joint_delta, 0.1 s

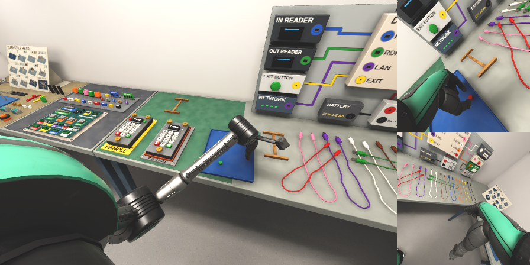R joints 118 106 -67 134 -89 103 -137, 289 -398 362, -1 1 -100, 94 -34 -1, 96, tips 15 -12 123, 21 106 124, 4 106 125, -13 107 122, -28 104 102. L joints 27 13 -24 101 3 -81 29, 555 127 44, 6 -1 -100, -100 -5 -6, 12, tips 15 -28 124, 15 -65 125, 6 -43 75, -10 -40 66, -21 -39 60. Torso joints 321. Base. Camera 96 47 505, 64 43 -64, 54 -84 -3

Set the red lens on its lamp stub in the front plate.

L489502498488496523503500t500500500i500500500m500500500r500500500l500501500 B500500500
